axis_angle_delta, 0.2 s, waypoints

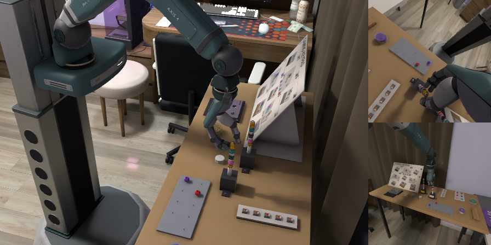R 649 -122 167, 60 1 -80, -80 -1 -60, 23, tips 14 27 124, 24 66 125, 6 65 126. Camera 866 -935 828, -33 74 -58, 91 41 1

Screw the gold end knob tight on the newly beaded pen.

position: 0.0 0.0 0.0; rotation: 0.00 0.00 1.00 2.0; gripper: 2.1; thumb: 0.0 0.1 0.0; index: 0.0 -0.1 0.0; middle: 0.0 0.1 0.0
